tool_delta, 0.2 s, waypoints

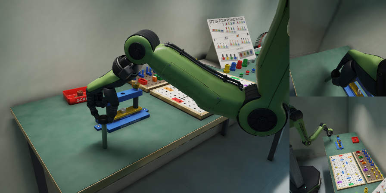R -104 310 532, 0 100 0, -93 0 36, 14, tips 15 25 124, 15 64 125, 7 43 71, -10 40 63. Base. Camera 1174, 1 42 91, 100 -2 0

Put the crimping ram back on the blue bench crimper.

R498501486500500501486t501514496i502486496m500500498r500500497
